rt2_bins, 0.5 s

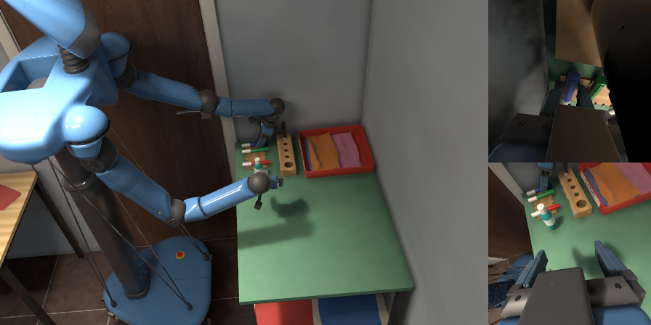R 580 -10 928, 14 70 -71, 98 -19 0, 94. L 558 362 803, -42 0 -91, -1 -100 0, 32. Base. Camera 582 -1229 2217, -5 72 -69, 99 -4 -11

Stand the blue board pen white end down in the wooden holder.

0 128 128 128 128 128 128 1 128 128 128 128 128 128 190 128 128 128
